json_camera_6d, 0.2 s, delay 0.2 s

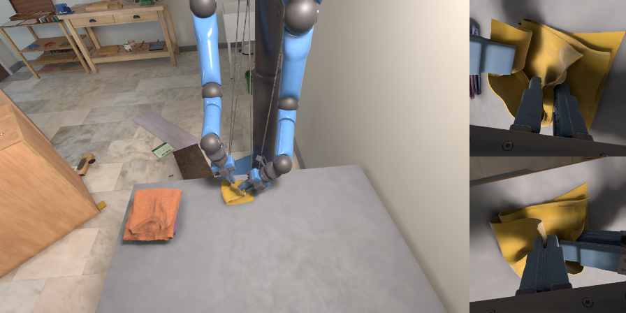R -13 105 971, 36 69 63, 93 -30 -20, 2. L 34 146 976, -70 51 50, 71 44 54, 18. Base. Camera 1643, -6 -68 -73
{"right": {"position": [-0.013, 0.105, 0.971], "rotation": [-0.044, -0.657, 0.753, 0.933, -0.297, -0.205], "gripper": 0.002}, "left": {"position": [0.034, 0.146, 0.976], "rotation": [-0.056, -0.737, 0.674, 0.713, 0.443, 0.544], "gripper": 0.018}, "base": [0.000, 0.000, 0.000]}

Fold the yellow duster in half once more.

{"right": {"position": [-0.013, 0.105, 0.971], "rotation": [-0.044, -0.657, 0.752, 0.933, -0.297, -0.205], "gripper": 0.004}, "left": {"position": [0.032, 0.145, 0.974], "rotation": [-0.057, -0.737, 0.674, 0.712, 0.443, 0.544], "gripper": 0.018}, "base": [0.000, 0.000, 0.000]}
